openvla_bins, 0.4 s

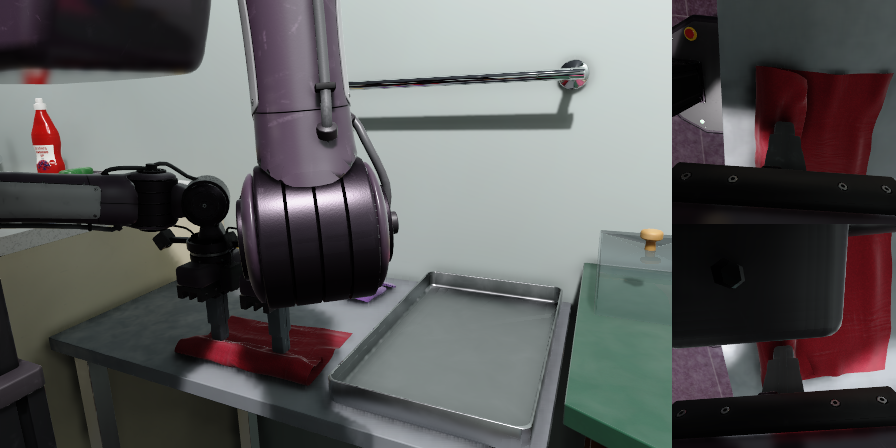R -81 174 730, 4 97 25, 45 -24 86, 0. L -181 167 779, 4 97 24, 45 -23 86, 0. Base. Camera 1104, -4 -97 -25

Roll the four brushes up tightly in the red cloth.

128 130 128 128 128 128 1 128 129 128 128 128 128 1 128 128 128
